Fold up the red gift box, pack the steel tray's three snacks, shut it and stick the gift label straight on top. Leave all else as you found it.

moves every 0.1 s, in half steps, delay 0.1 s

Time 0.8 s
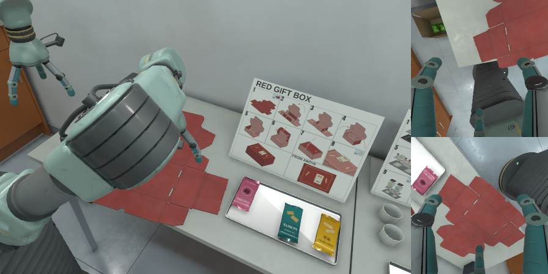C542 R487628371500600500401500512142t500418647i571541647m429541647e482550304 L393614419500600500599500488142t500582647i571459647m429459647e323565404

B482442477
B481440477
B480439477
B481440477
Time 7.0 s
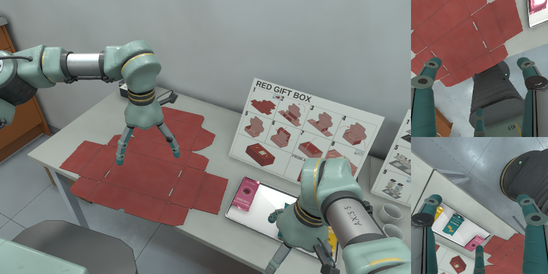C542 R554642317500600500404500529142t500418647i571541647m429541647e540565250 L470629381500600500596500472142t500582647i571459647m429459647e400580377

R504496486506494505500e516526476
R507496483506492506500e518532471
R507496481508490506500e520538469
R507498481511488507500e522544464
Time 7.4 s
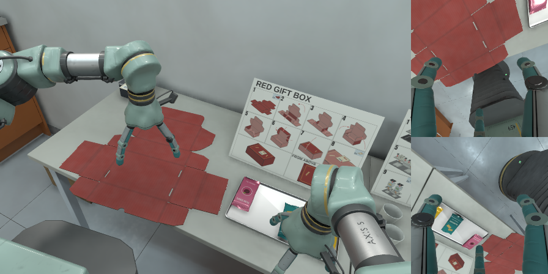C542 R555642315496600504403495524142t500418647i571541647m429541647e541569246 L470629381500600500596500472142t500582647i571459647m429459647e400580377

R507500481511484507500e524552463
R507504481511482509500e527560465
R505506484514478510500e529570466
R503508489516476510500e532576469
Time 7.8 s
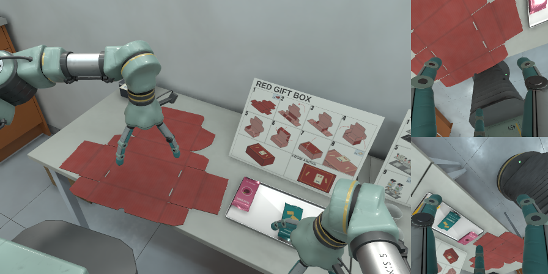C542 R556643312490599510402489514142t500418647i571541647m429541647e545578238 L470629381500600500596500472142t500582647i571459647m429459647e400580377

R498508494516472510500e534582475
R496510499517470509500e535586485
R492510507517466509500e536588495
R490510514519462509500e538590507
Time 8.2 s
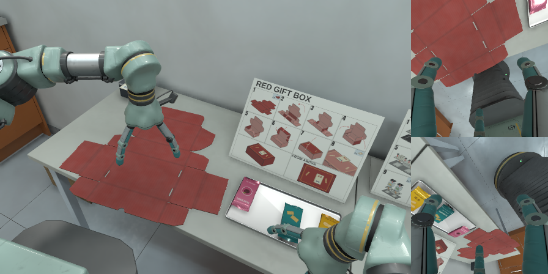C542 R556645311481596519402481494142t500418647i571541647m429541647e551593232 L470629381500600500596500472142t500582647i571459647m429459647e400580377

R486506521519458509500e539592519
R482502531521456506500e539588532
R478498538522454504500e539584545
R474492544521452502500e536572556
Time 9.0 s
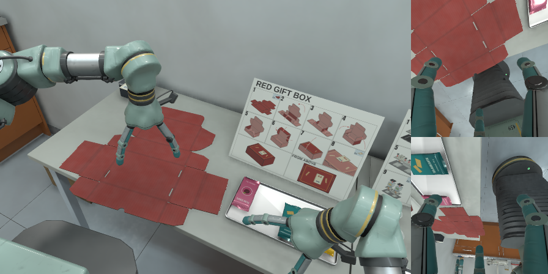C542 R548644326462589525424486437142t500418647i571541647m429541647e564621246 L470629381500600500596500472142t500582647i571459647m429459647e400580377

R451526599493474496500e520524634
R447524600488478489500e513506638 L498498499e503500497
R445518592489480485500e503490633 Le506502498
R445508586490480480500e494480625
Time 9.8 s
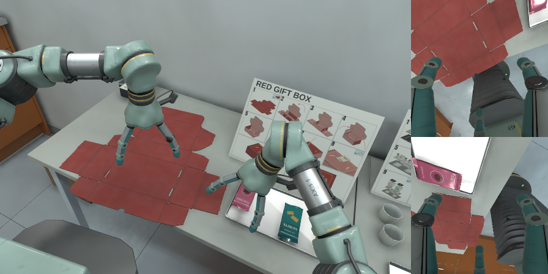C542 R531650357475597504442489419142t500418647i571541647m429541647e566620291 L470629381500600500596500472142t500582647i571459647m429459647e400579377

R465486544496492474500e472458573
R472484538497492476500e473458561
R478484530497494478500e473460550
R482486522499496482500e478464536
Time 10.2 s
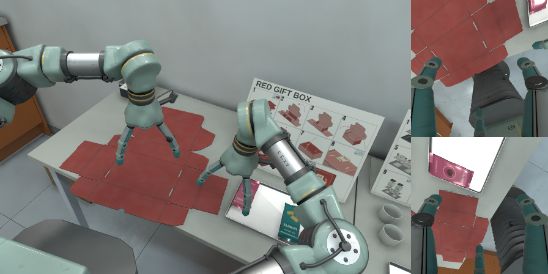C542 R526648366491600500445495416142t500418647i571541647m429541647e561612304 L470628381500600500596500472142t500582647i571459647m429459647e400579377

R486488517500496485500e482474529
R489490512501498489500
hold
hold
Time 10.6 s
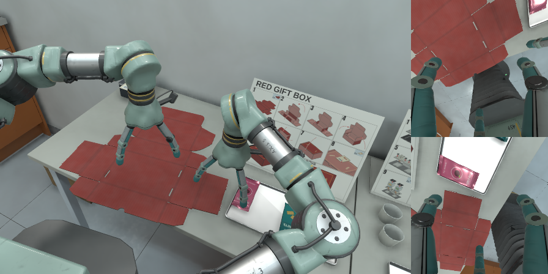C542 R524646369500600500447500415142t500418647i571541647m429541647e557606310 L470628381500600500596500472142t500582647i571459647m429459647e400579377

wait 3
R497496497
R495494497
hold
hold
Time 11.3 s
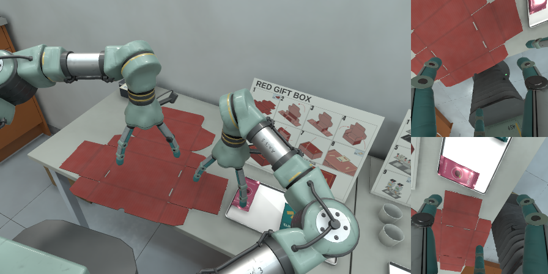C542 R524646369500600500447500415142t500418647i571541647m429541647e557606310 L470628381500600500596500472142t500582647i571459647m429459647e400579377

hold
R483502507500498500500t500505500i496498500m504498500 L491510492506480498500t500494500i495503500m505503500
R470506518500496500500 L486522488510460497500t500488500i489506500m511506500
R460508527500494500500t500504500i496498500m504498500 L481530485511448495500t500489500i490506500m510506500
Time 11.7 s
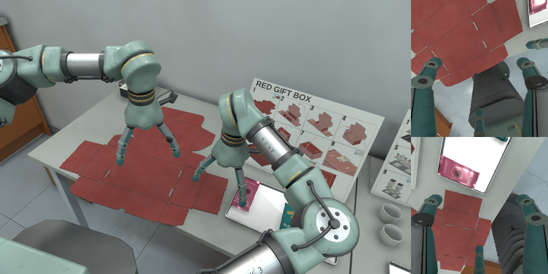C542 R523646369500600500447500415142t500418647i571541647m429541647e557606311 L470629381500600500596500472142t500582647i571459647m429459647e400580377

R459508529500494500500t500503500i497498500m503498500 L479530487513444494500t500491500i491505500m509505500
R461510529500494500500t500503500i497498500m503498500 L478530488512444492500t500494500i490506500m510506500
R460510527500494500500t500503500i497498500m503498500 L479530486512444492500t500495500i490506500m510506500
R460508527502494499500t500503500i497498500m503498500 L478528488512444490500t500495500i491505500m509505500
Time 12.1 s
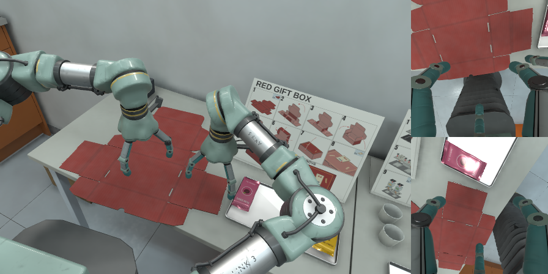C542 R516648374500600500450499413133t500425647i564537647m436537647e553607318 L466635379502600509600497509115t500567647i556468647m444468647e395582380

R460508527502494499500t500503500i497498500m503498500 L478528488512444490500t500493500i490506500m510506500
R460508527500494500500t500503500i497498500m503498500 L476528491511446488500t500492500i490506500m510506500e487528519
R460510527500494500500t500503500i497498500m503498500 L476528491510446486500t500492500i490506499m510506499e487528519
R460510527500494500500t500503500i497498500m503498500 L474528491510446484500t500491500i490506494m510506494
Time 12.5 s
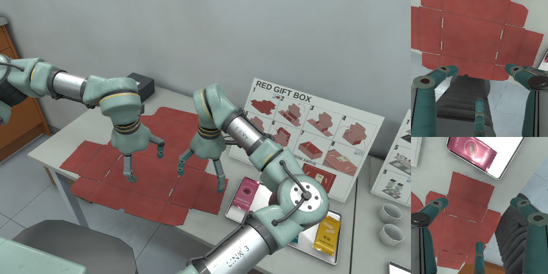C542 R509650380500600500454500411124t500429647i560535647m440535647e549607325 L463641377503598518590489542091t500558647i544475647m456475647e392585383

R460510527t500503500i497498500m503498500 L474526491510446484500t500491500i490506490m510506490
R460508527500494500500t500503500i497498500m503498500 L472526492510446484500t500492500i489506488m511506488
R460508527t500503500i497498500m503498500 L472524492509446483500t500489493i490505491m510505491
R461508529500494500500t500503500i497498500m503498500 L470524490509446481500t500488490i492504496m508504496
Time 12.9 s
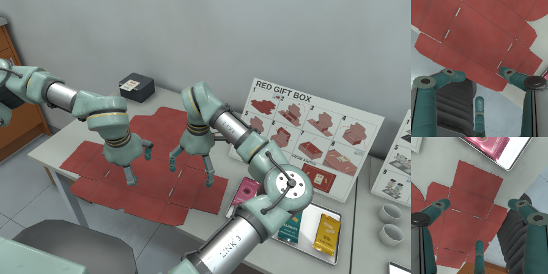C542 R502652385500600500457499410116t500434647i557532647m443532647e544608331 L458646376505596526569478569062t500548647i530483637m470483637e389589385

R460510527502494499500t500503500i497498500m503498500 L470524490509446481500t500488488i498501498m502501498
R460510527502494499500t500503500i497498500m503498500 L468524491509446481500t500488492i498502500m502502500
R460510527500494500500t500503500i496498500m504498500 L468524491508448479500t500491496i499501500m501501500
R460508527500494500500t500503500 L466524492508448477500t500497502i496503498m504503498
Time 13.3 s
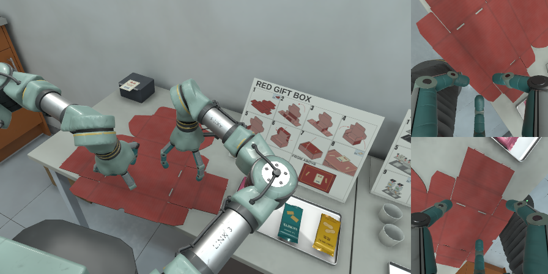C542 R495655390500600500460500408108t500437647i553530647m447530647e539609337 L453651375507594534538466586042t500531634i524486633m476486633e387593387

R460508527500494500500t500503500i496498500m504498500 L466524492508450477500t500497501i487507493m513507493
R460508527502494499500t500503500i496498500m504498500 L464522490507450475500t500503499i500499500m500499500
R462510526t500503500i496498500m504498500 L463522488509450474500t500498497i504498502m496498502
R462510526500494500500t500503500i496498500m504498500 L463522488508450472500t500499498
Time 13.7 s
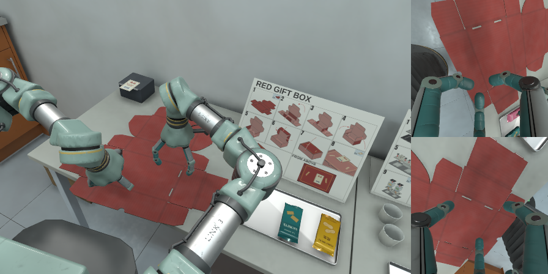C542 R488657396500600500464500407099t500441647i549528647m451528647e532610343 L447656374509591541503459591027t500527634i516490629m484491629e385597389

R462510526500494500500t500504500i496498500m504498500 L465526488508450472500
R462512526500494500500i496498500m504498500 L467528489506450471500
R464516526502496499500t500503500i496498500m504498500 L469530488506452471500
R465522523502494499500t500503500i496498500m504498500 L476534491507452469500e509518503
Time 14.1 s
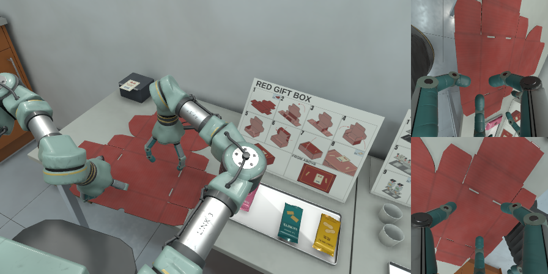C542 R481659401500600499467499406089t500445647i544526647m456526647e526611348 L441660372511587549467457584036t500526632i522487632m478487632e385602391

R469528520500494500500t500504500i496498500m504498500 L483536493507454469500e518506497
R474534516t500504500i496497500m504497500 L494538494506460473500e521510502
R477538515500496500500t500504500i496497500m504497500 L503538497504470478500e523524501
R481540512t500505500i496497500m504497500 L508540498502482487500
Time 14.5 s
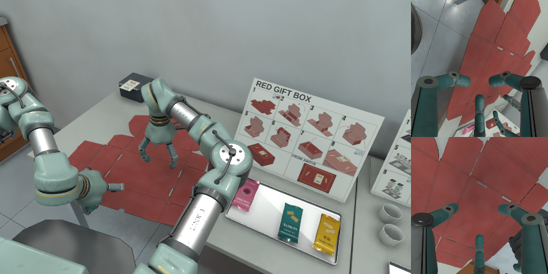C542 R475664405500600499470499405079t500449647i540523647m460523647e520614352 L438667371512582556437463568036t500526632i523487632m477487632e388604391

R481540512t500505500i495498500m505498500 L510540497500492494500
R484538509t500505500i495498500m505498500 L511538496
R484532509t500505500i495497500m505497500 L511534496
R487526506t500505500i495497500m505497500 L510526497
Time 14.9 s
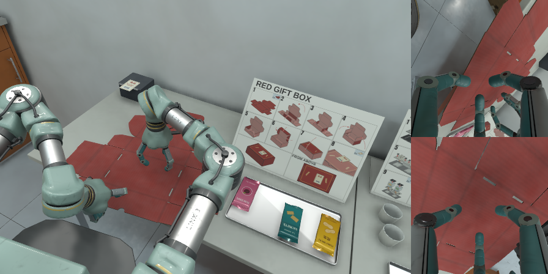C542 R472672408500600499471499404068t500455647i535520647m465520647e517619355 L439675371512581557429466562036t500526632i523487632m477487632e393610391

R490516503t500505500i495497500m505497500 L506518498
R496508501t500506500i495497500m505497500
R498502499t500506500i495497500m505497500
Rt500506500i495497500m505497500
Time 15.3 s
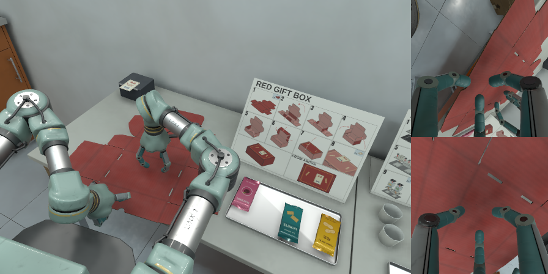C542 R470676409500600499471499404054t500462647i529517647m471517647e515622356 L441679371512581557429466562036t500526632i523487632m477487632e395613391

Rt500506500i495497500m505497500
Rt500506500i495497500m505497500
Rt500506500i495497500m505497500
Rt500506500i495497500m505497500
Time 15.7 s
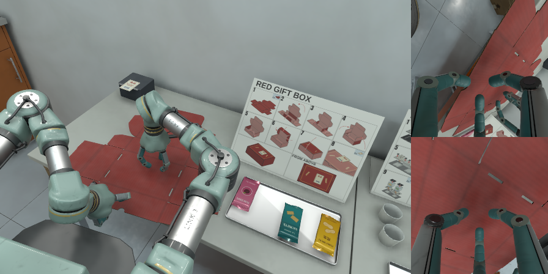C542 R470677409500600499471500404040t500470647i523513647m477513647e515622356 L441679371512581557429466562036t500526632i523487632m477487632e395613391

R501496498t500506500i495497500m505497500 L499496498
Rt500506500i495497500m505497500 L499496496
Rt500506500i495497500m505497500
Rt500506500i495497500m505497500
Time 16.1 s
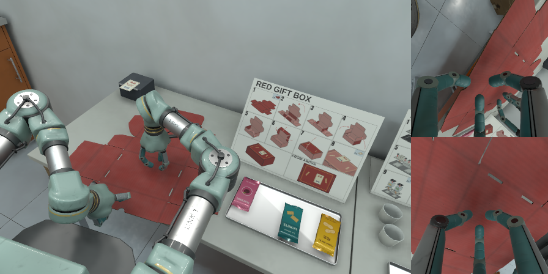C542 R470676409500600499471500404026t500477647i517510647m483510647e515622355 L441679371512581557429466562036t500526632i523487632m477487632e394613391

Rt500506499i494497499m506497499
R499498498t500506499i494497499m506497499
Rt500505500i495497500m505497500
Rt500504500i496497500m504497500
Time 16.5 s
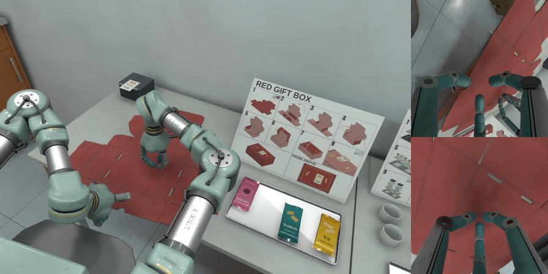C542 R470676409500600499471500404011t500485646i511507647m489506647e515622355 L441679371512581557429466562036t500526632i523487632m477487632e395613391

Rt500504500i496497500m504497500
Rt500505500i495497500m505497500
R499506498t500505500
R499518498t500505500
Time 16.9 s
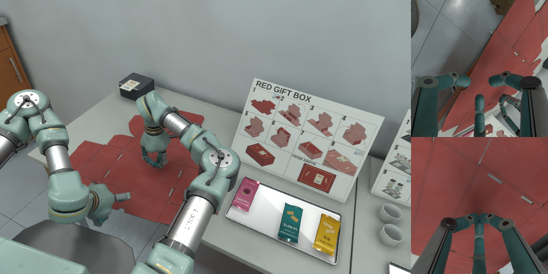C542 R470677409500600499471500404001t500490647i507504647m493504647e515622355 L441679371512581557429466562036t500526632i523487632m477487632e395613391

R501528498t500503499i495497497m505497497 L500508500
R501530498502502499500t500505497i492496495m508496495 L502522501
R501532498i493496496e502534499 L503534503e504512501
R499532498i493496496m507496496 L503538503e510502497
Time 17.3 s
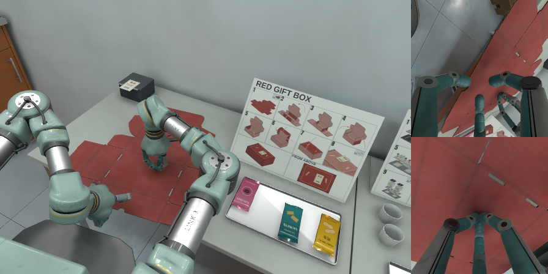C542 R470681409500600500471500404000t500492647i506503648m494503648e516625355 L441681371512581557429466562036t500526632i523487632m477487632e395614392

R502532499500500500500t500505498 L505528509e505498496
R502532499t500506497i491496496m509496496 L505516517500500500500
Rt500518490i477488484m523488484 L508506525
Rt500528480i465481468m534481468 L506502527
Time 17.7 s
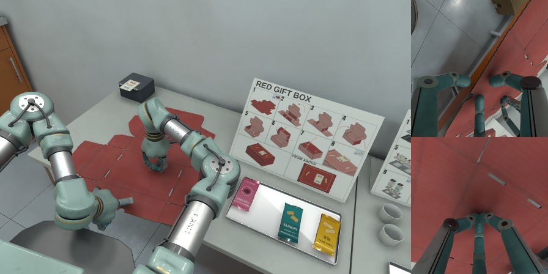C542 R470682409500600501470501404000t500492647i506502647m494502647e516627355 L442686372512581558429466562036t500526632i523487632m477487632e396614391

R502532499t500531476i462479461m538479461 L505494524m500499501
Ri463479462m537479462 L505486515
Rt500530478 L503474510
R502530499 L504468507
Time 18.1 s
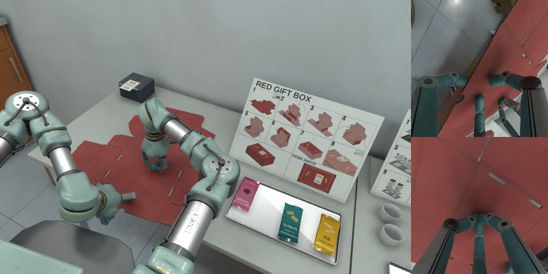C542 R470682409500600501470501404000t500494646i505502646m495502646e516627355 L443686377512581558430466562036t500526632i523487632m477487633e393614392

L503460510i499500500
L504458513i497501499
L506456521495500504500
L511456528485498507500i494503497
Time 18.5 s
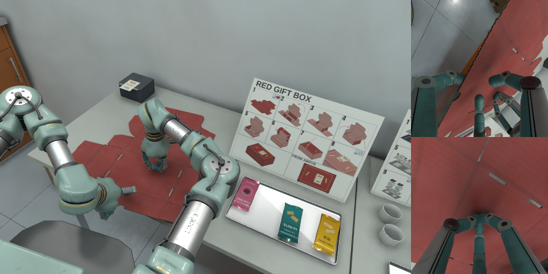C542 R470682409500600501470501404000t500494646i505502646m495502646e516627355 L443680378512581558430466562040t500526632i527484635m477487633e390610392

L513456536483498507500i492504496
L514458540i491505496
L514462546i490505496
L516464552i490505496
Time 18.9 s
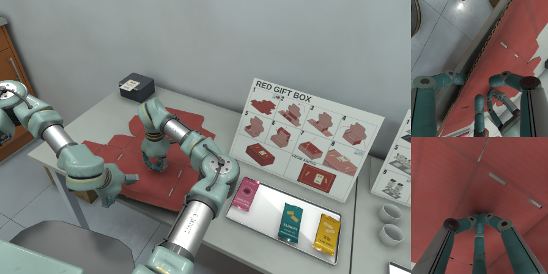C542 R470682409500600501470501404000t500494646i505502646m495502646e516627355 L445672383508586551430468564040t500526632i527485634m477487633e384607392

L505472563498500492500i490505496
L488480577495500483500
L472496586490500482500i492505496
L468512585487502485500i494505496
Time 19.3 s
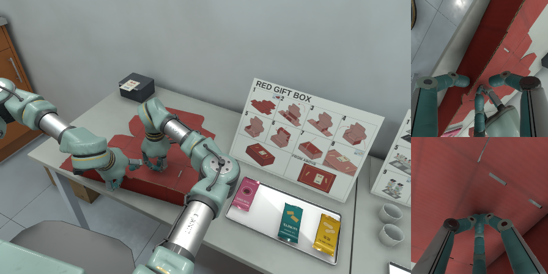C542 R470682409500600501470501404000t500494646i505502646m495502646e516627356 L446667393512586550429472565036t500526632i522486632m477487633e376607393

L475526575485502492500i496504498
L485532561484504495500i498504499
L493528546486502496500
L499522530489502499500i499505499
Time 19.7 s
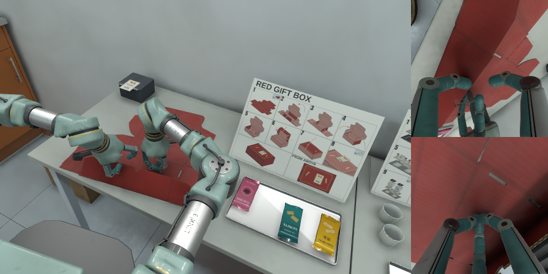C542 R470682409500600501470501404000t500494646i505502646m495502646e516627355 L442671406519589541429484568034t500526632i519486631m477487633e362615394

L499514517i501505500
L500508508496500501500i502504502
L504494486502500499500i503504503
L508474458504500499500i504504504
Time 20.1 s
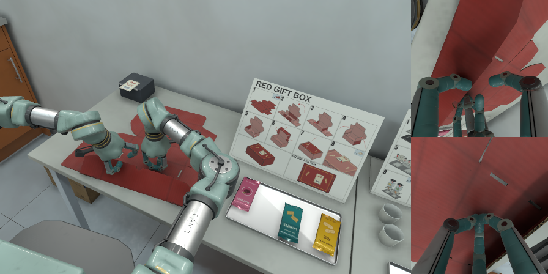C542 R470682409500600502470501404000t500494646i505502646m495502646e516627356 L441673409520591536429488570034t500526632i518487629m477487633e360618394

L517458434506500498500i505503504e530460497
L523446426i504500504e538448495
L512438438496498495500i503499502e515456493
L492430454486498488500i502499501
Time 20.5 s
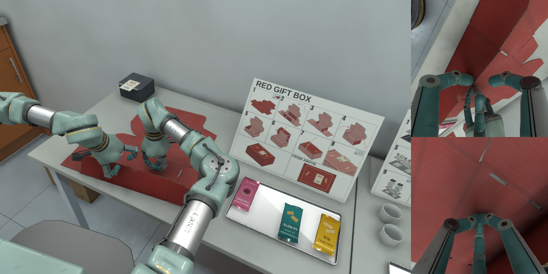C542 R470682409500600501470501405000t500494646i505502646m495502646e516627355 L444666400520590538429487569035t500526632i523491633m477487633e364611394

L465432469472494475500i500497500
L442444476460492464500i498497499
L427464479452490458500i498497499
L417480481449490457500
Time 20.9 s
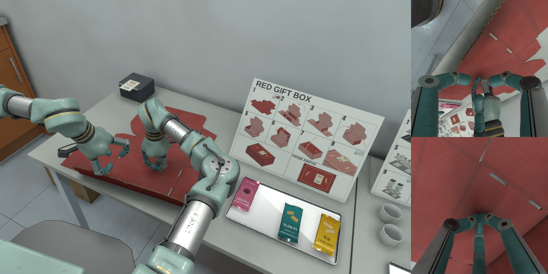C542 R470682409500600501470501404000t500494646i505502646m495502646e516627356 L440655392532591526426507567037t500526632i524489634m477487633e353611392

L416490484448492459500
L414496486446492460500
L419498487447492464500
L425500487450494467500
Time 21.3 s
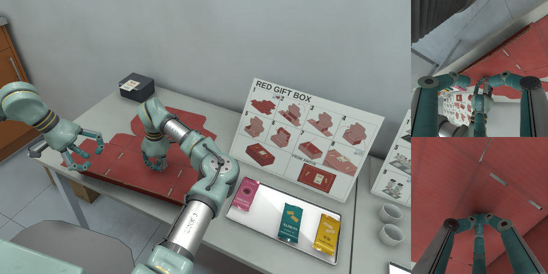C542 R470682409500600501470501405000t500494646i505502646m495502646e516627355 L425652388555584500430546554036t500526632i522487633m477487633e327627383

L441500491460496472500
L456500495471498480500
L476500497482498489500
hold
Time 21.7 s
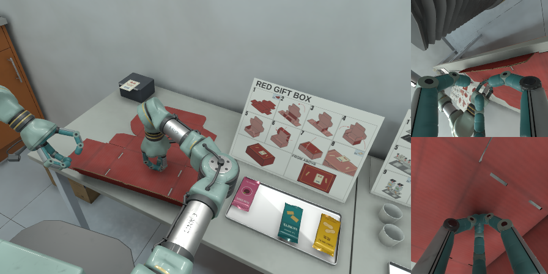C542 R470682409500600501470501405000t500494646i505502646m495502646e516627355 L413651386570569481439571536036t500526632i522487633m477487633e312636372

hold
L502498499
hold
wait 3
L504500501
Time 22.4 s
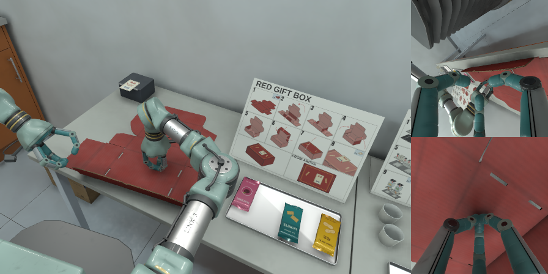C542 R470682409500600501470501405000t500494646i505502646m495502646e516627355 L411651385571567479441573533036t500526632i522487633m477487633e310636370

hold
L504500501
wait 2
Lt500501501i501499501m499500501
Lt500509508i508495507m492496507
